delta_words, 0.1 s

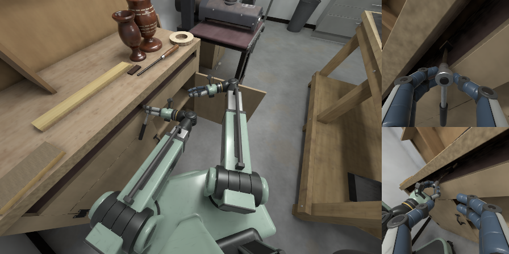R 1 529 562, -98 12 -15, -8 47 88, 42, tips 0 -30 145, 12 29 147, -12 29 146. L -229 549 461, -94 10 34, 30 75 59, 23, tips 0 21 145, 12 -21 146, -12 -18 146. Camera 967, 0 85 53, 100 0 0

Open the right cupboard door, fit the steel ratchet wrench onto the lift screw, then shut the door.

R right 0 open 1t500500500i500500500 L left 8 up 2 away 6 tipaway 0 close 15t500470485i500525489m500523489
